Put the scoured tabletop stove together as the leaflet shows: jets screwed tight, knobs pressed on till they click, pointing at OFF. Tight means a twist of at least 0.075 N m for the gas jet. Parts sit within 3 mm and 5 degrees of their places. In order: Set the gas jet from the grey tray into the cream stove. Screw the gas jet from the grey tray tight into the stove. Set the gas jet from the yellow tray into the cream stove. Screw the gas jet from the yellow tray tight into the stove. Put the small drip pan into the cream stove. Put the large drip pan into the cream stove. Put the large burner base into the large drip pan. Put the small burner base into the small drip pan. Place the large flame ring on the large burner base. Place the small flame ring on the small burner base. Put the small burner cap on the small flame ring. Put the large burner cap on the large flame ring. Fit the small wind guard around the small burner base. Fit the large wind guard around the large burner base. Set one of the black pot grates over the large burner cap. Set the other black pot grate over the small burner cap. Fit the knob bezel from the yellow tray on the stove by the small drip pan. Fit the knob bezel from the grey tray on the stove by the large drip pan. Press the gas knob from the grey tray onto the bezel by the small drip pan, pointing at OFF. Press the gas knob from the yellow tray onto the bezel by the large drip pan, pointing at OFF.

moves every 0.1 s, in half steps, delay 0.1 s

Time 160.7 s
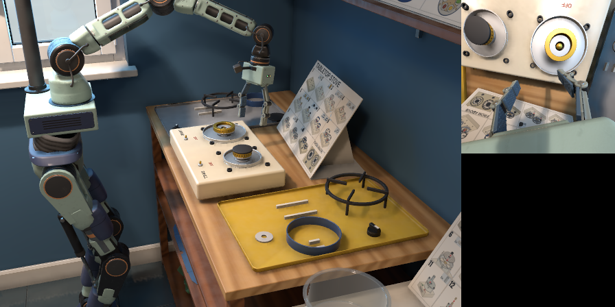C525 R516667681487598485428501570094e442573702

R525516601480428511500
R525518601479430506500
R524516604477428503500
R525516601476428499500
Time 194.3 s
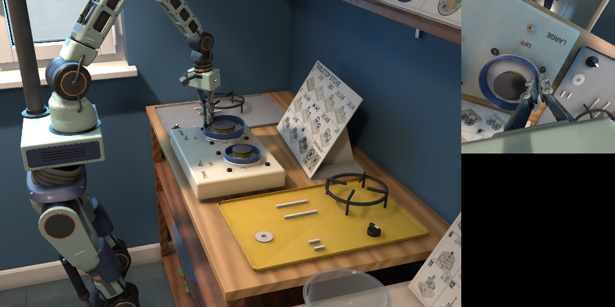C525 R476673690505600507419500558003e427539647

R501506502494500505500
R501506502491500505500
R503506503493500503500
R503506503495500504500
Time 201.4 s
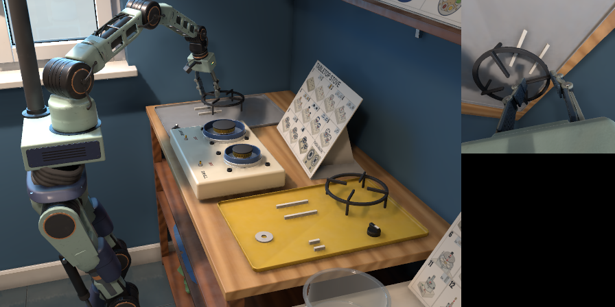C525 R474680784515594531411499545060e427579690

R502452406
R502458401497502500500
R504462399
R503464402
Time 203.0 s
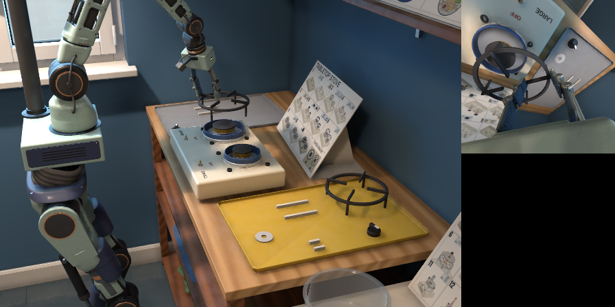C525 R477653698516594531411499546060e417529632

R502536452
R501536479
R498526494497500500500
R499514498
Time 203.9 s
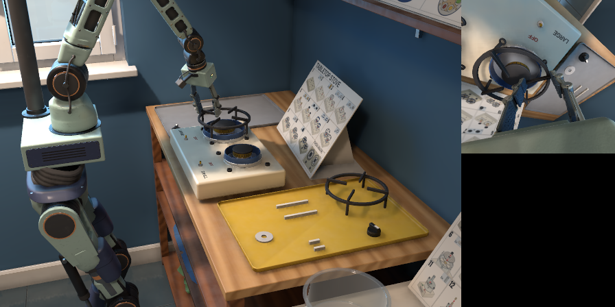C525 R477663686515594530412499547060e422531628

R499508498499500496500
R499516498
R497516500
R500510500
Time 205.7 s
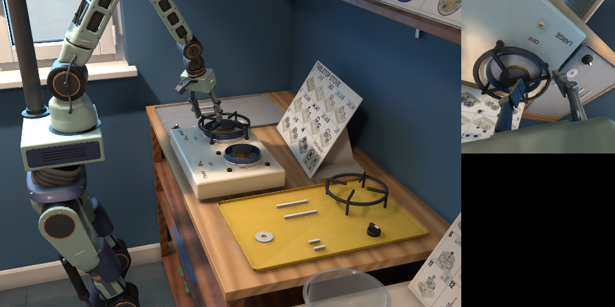C525 R477668687516594530412500547072e425533629

R510450490498496501504e465482492
R535458464491484505500e491494489
R559486440481472508500e531514488
R575500424476468509500
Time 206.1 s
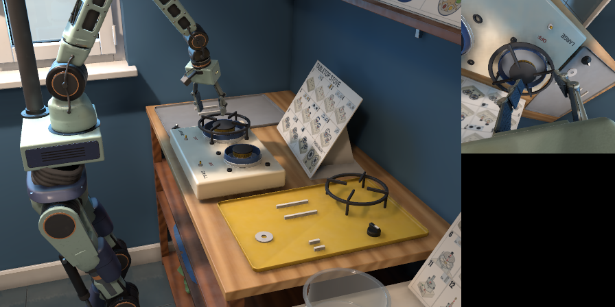C525 R482660681512596526408501540076e422531628

R577502420476468509500
R576504419478470505500
R577508420478472502500
R575508421476468502500
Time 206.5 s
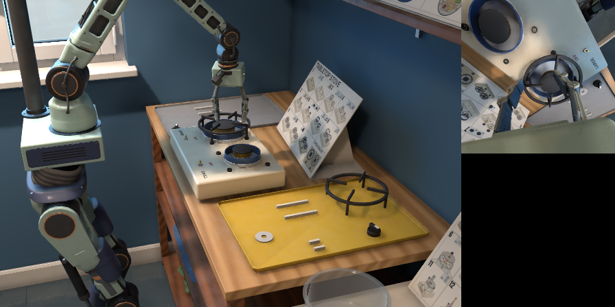C525 R499661664502599512401500516076e433537625

R577508423473462501500
R577510423473464499500
R575510424473466496500
R577510423474466493500
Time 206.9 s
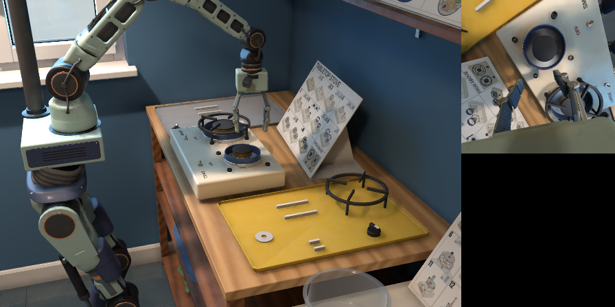C525 R515663646500600493401499490076e444546625

R577510423475466492500
R577510423475466492500
R576510426477468490500
R579512426477466488500
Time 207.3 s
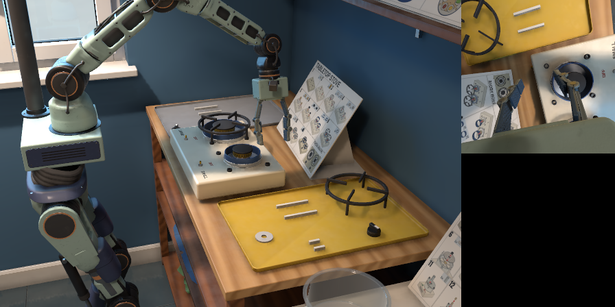C525 R532665629508597476406499465076e451554625

R579512423479466486500
R578512424480466485500
R578512424479466484500
R579512426481466482500
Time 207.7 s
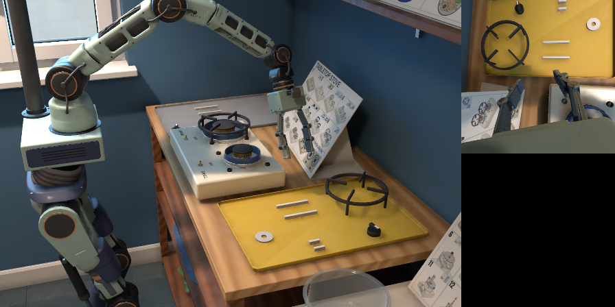C525 R549667612524591465418499442076e457560623

R579510429482466481500
R578512427484466480500
R576512429485466478500
R574510433487466480500
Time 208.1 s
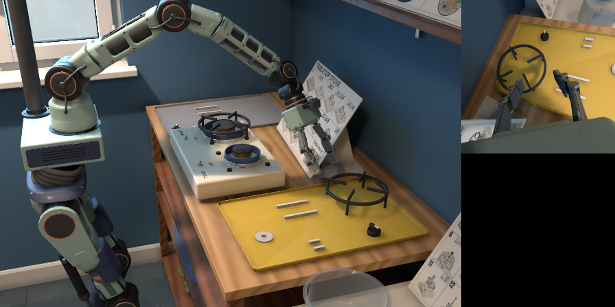C525 R566670595544581462435499424076e461566619

R568512438489468480500
R552514453492476483500
R535516470496484488500
R518516488
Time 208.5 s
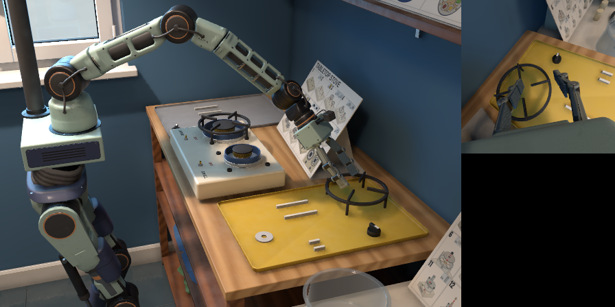C525 R579673582560572466452499413076e464573614

R507512497
R503506503500498497500
hold
hold
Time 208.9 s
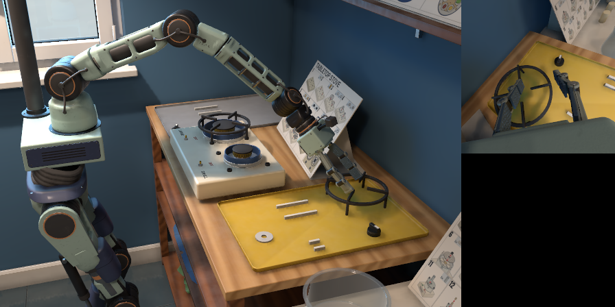C525 R581675581563571467454500411076e465576614

hold
hold
R500518500
R498536501
R500538500
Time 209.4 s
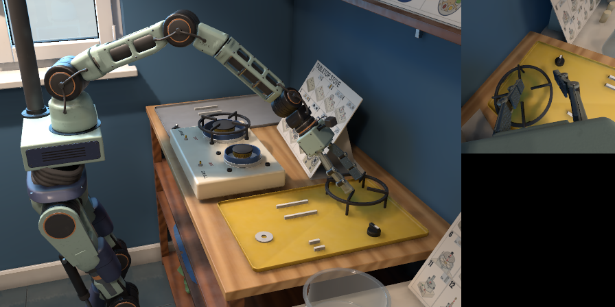C525 R581676581563571468454500411076e466576615

R501530502
R500520500
R498512501
R500504500
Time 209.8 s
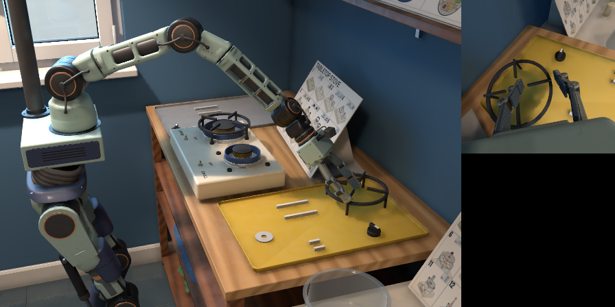C525 R581683581563571468454500411076e468581617

hold
hold
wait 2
R500500500500500500460
R500500500500500500460
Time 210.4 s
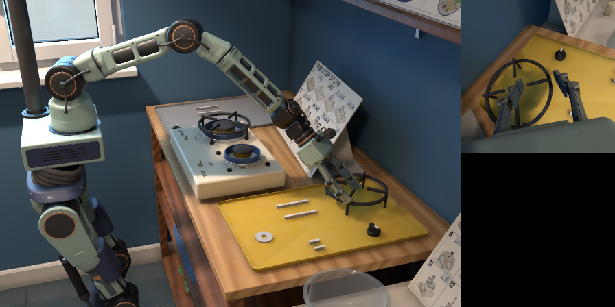C525 R581684581563571467454500411076e468582618

R500500500500500500460
R500500500500500500460
R500500500500500500460
R500500500500500500490
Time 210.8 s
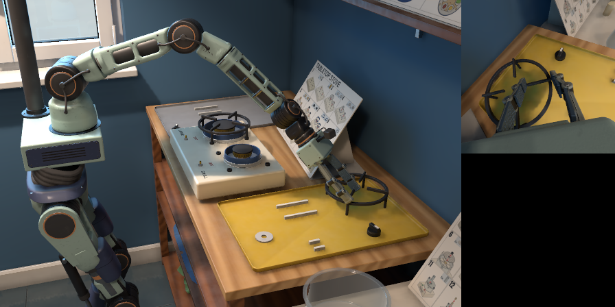C525 R581684581563571467454500411060e468582618

R500500500500500500490
R500500500500500500490
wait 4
R487478506500506500500
R470458514500512500500
R444446530502526499500
R418450535502540499500
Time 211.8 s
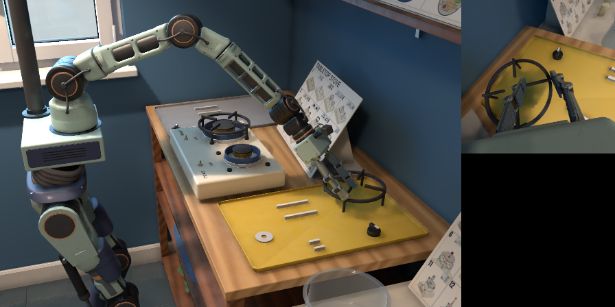C525 R577680583561571465450500413060e466577621

R406454540500546500500
R403458539500544500500
R404462537500546500500
R405462538500548500500
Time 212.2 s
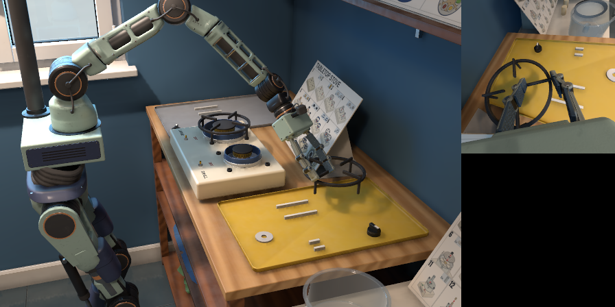C525 R558671591548571447426500433060e458565638

R403462542502546499500
R405464541502544499500
R403464542502544499500
R405466548500542500500
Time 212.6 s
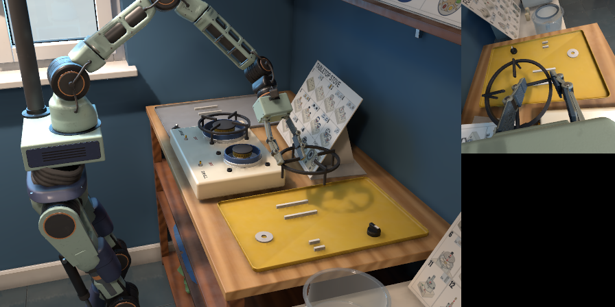C525 R537663600527570434408500462060e450558646

R410464557500544500500
R417466566500546500500
R425468573500546500500
R426472580500546500500
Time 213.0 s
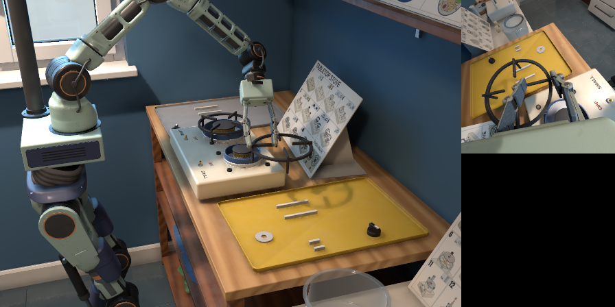C525 R517656612504571429400500494060e444555652

R430484582500546497500
R428498583500546497500
R433514580500546500500
R441526568500542500500
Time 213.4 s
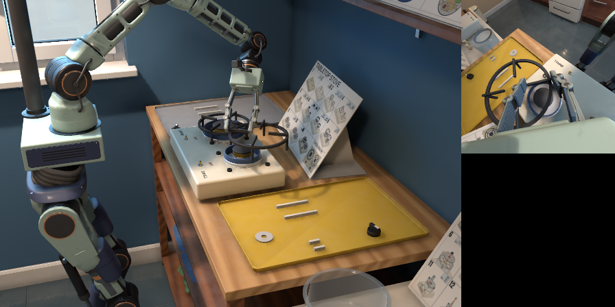C525 R502653630480571432404500529060e443557657

R463536543500524500500
R482538519499508498500
R495528507
R500516503
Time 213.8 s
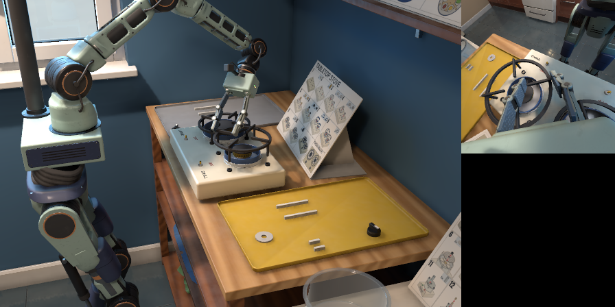C525 R493660640467571437411499547060e446564661

R500506500
hold
hold
hold
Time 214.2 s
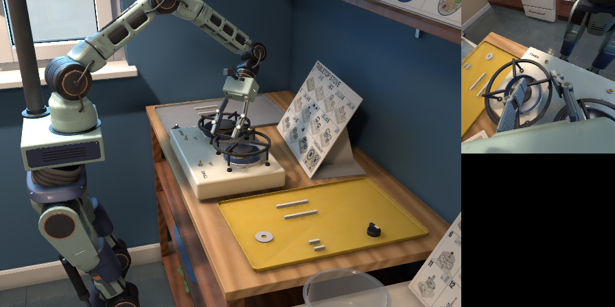C525 R493663640467571438412500547060e446565662

hold
R501506502
R504514502
R503514500
R502510499
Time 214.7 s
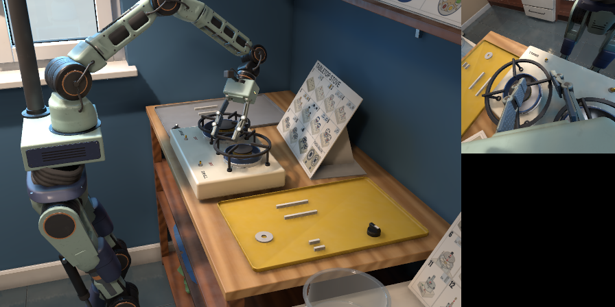C525 R493665640467571438412499547060e447566662

R500510500
R500510503497500497500
R501506502
hold
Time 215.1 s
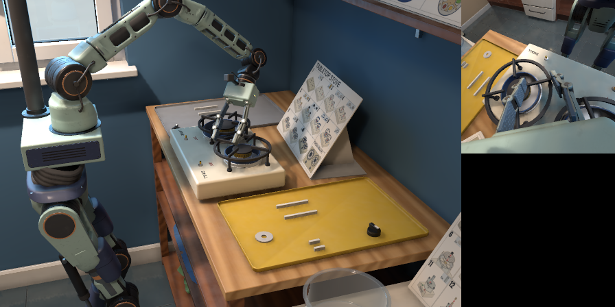C525 R493668640467570437412500547060e448568662

hold
hold
hold
R500500500502500499512
hold
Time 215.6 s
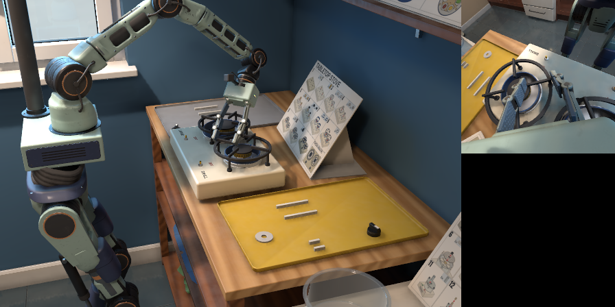C525 R493668640467570437412500547060e448568662

hold
hold
hold
hold
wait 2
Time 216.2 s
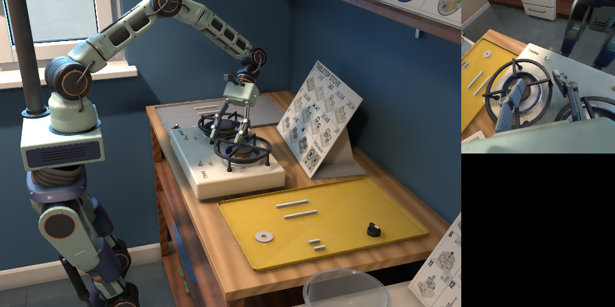C525 R493668640467571438412500547073e448567662

R501474494
R503450482502504499489
R513456449511518494500
R522480416520534489500
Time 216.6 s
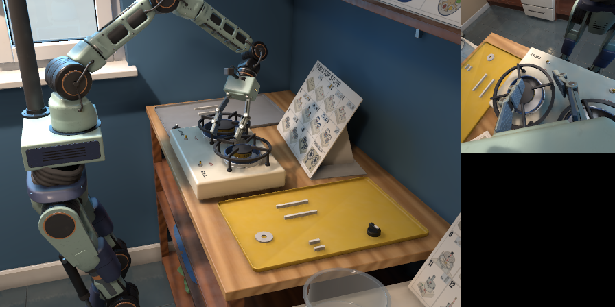C525 R494661637466572440413501549070e447564660

R530494397522540485500
R529496392520542484500
R527498396519538482500
R530500397515536480500
